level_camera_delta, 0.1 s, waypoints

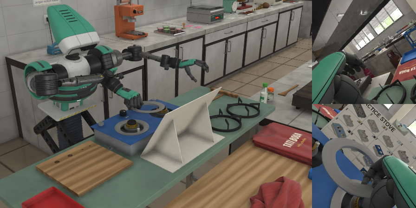R -97 728 1597, 26 96 -11, 88 -28 -38, 0, tips 15 35 105, 20 48 106, 7 45 63, -10 43 56, -22 41 51. L 251 646 1902, 68 71 -18, -69 71 16, 73, tips 15 -3 125, 21 -91 126, 4 -91 125, -12 -91 122, -27 -91 108. Base. Camera 872, 0 40 92, 100 0 0

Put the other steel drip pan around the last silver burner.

R514497529500505500500t507516491i505481480m500500501r500499501l500500500 L500500501500502500499t500500500i500500500m499499500r500500500l500498499 B500500500
